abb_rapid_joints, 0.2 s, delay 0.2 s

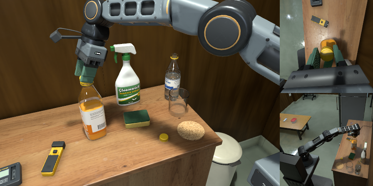R joints 53 59 38 23 74 -70, 513 -479 244, 40 10 -91, 21 -98 -2, 39. Torso joints 531. Camera 546 108 550, -28 -78 -55, -94 35 -2
MoveAbsJ [52.8,59.3,38.4,23.2,73.7,-69.5], vmax, fine, tool0;
g_MoveTo 39.2;
Set_torso [531.1];

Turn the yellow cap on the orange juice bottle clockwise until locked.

MoveAbsJ [51.3,54.3,49.2,19.1,61.7,-51.0], vmax, fine, tool0;
g_MoveTo 29.3;
